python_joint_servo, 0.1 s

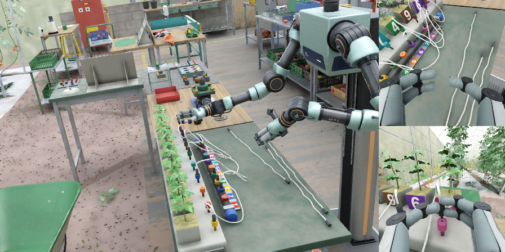R joints 25 2 52 116 -22 -28, 756 -182 123, 94 33 -5, 33 -94 2, 2, tips 0 -11 129, 12 5 132, -12 10 131. L joints -18 39 129 55 -63 48, 424 215 138, 46 -50 -73, -84 -50 -19, 20, tips 0 19 130, 12 -18 131, -12 -18 130. Torso joints 813. Base. Camera 770 1579 843, -4 -92 -40, -99 9 -12
right.servo_j([0.436, 0.040, 0.914, 2.027, -0.392, -0.493])
right.gripper.move(0.002)
right.move_thumb(0.000, -0.011, 0.129)
right.move_index(0.012, 0.005, 0.132)
right.move_middle(-0.012, 0.010, 0.131)
left.servo_j([-0.322, 0.685, 2.245, 0.965, -1.096, 0.835])
left.gripper.move(0.020)
left.move_thumb(0.000, 0.019, 0.130)
left.move_index(0.012, -0.018, 0.131)
left.move_middle(-0.012, -0.018, 0.130)
torso.move(0.813)
base.move(0.000, 0.000, 0.000)

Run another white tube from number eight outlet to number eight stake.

right.servo_j([0.443, 0.040, 0.882, 2.078, -0.404, -0.550])
right.gripper.move(0.000)
right.move_thumb(0.000, 0.006, 0.118)
right.move_index(0.012, -0.010, 0.121)
right.move_middle(-0.012, -0.005, 0.122)
left.servo_j([-0.323, 0.686, 2.246, 0.965, -1.096, 0.835])
left.move_thumb(0.000, 0.020, 0.130)
